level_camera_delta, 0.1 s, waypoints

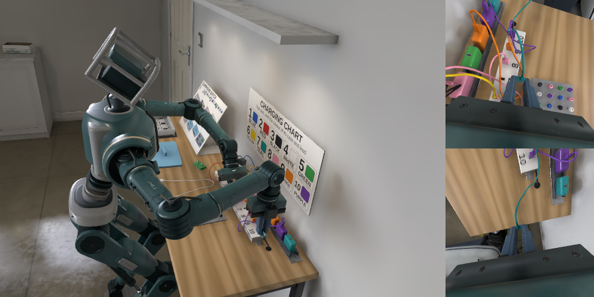R 171 733 810, 0 100 0, 95 0 31, 11. L 107 832 1096, 19 78 -60, -95 0 -32, 16. Base. Camera 910, 3 49 87, 100 -6 0

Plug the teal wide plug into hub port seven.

R500500501500500500489 L505510502497500498484 B501500500
